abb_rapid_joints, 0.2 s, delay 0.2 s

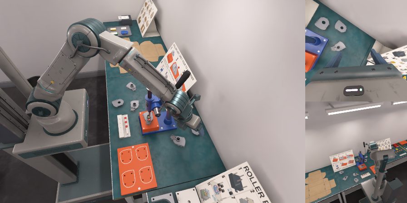R joints 5 37 -23 93 38 30 95, 671 -206 245, 44 -7 -90, 51 -80 31, 90. Torso joints 598. Camera 397 -526 888, 16 62 -77, 98 -22 2
MoveAbsJ [4.5,37.4,-22.5,93.4,38.2,29.9,94.9], vmax, fine, tool0;
g_MoveTo 90.0;
Set_torso [597.9];

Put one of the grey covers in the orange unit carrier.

MoveAbsJ [22.3,48.0,5.9,92.3,63.5,13.0,72.5], vmax, fine, tool0;
Set_torso [599.1];
